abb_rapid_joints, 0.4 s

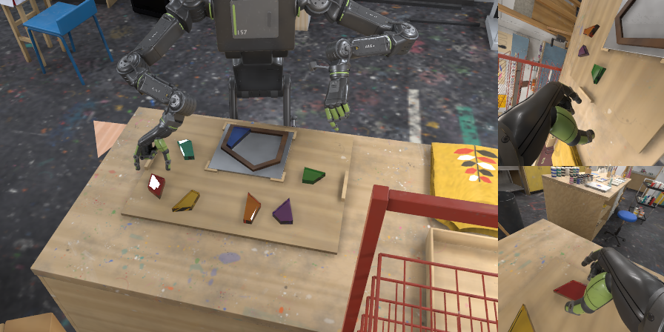R joints 61 40 -66 92 25 -106 138, 583 -318 106, 44 -1 -90, -3 -100 0, 55, tips 15 -1 124, 15 94 125, 6 44 74, -10 40 66, -22 39 59. L joints 36 67 -40 137 38 -79 20, 422 281 143, 22 39 -90, -87 50 0, 40, tips 15 -9 124, 15 -84 125, 6 -43 74, -10 -40 66, -21 -39 60. Torso joints 453. Base. Camera 1580 54 1111, -70 -5 -71, -3 100 -4
T_ROB_R: MoveAbsJ [61.3,39.9,-65.6,91.6,24.7,-105.7,138.2], vmax, fine, tool0;
T_ROB_R: g_MoveTo 54.8;
T_ROB_R: Set_thumb [15.2,-0.9,124.1];
T_ROB_R: Set_index [15.1,94.1,125.0];
T_ROB_R: Set_middle [6.2,43.5,74.0];
T_ROB_R: Set_ring [-9.9,40.3,66.0];
T_ROB_R: Set_little [-21.5,39.2,59.3];
T_ROB_L: MoveAbsJ [35.5,67.2,-39.9,136.9,37.6,-78.9,20.1], vmax, fine, tool0;
T_ROB_L: g_MoveTo 39.5;
T_ROB_L: Set_thumb [14.9,-9.3,124.4];
T_ROB_L: Set_index [15.0,-84.3,125.0];
T_ROB_L: Set_middle [6.4,-43.4,74.3];
T_ROB_L: Set_ring [-9.8,-40.5,66.1];
T_ROB_L: Set_little [-21.4,-39.3,59.9];
Set_torso [452.7];
Set_base [0.0,0.0,0.0];

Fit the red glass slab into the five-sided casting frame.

T_ROB_R: MoveAbsJ [60.1,39.5,-65.8,90.5,23.9,-104.6,138.8], vmax, fine, tool0;
T_ROB_R: Set_thumb [15.1,-1.2,124.0];
T_ROB_R: Set_index [15.1,94.3,125.0];
T_ROB_R: Set_middle [6.2,43.8,73.2];
T_ROB_R: Set_ring [-9.9,40.4,65.7];
T_ROB_R: Set_little [-21.3,39.2,59.4];
T_ROB_L: g_MoveTo 39.6;
T_ROB_L: Set_thumb [14.8,-9.2,124.4];
T_ROB_L: Set_index [14.8,-84.7,125.2];
T_ROB_L: Set_middle [6.4,-43.3,74.1];
T_ROB_L: Set_ring [-9.8,-40.5,66.2];
T_ROB_L: Set_little [-21.2,-39.3,59.9];
Set_base [0.0,0.3,0.0];
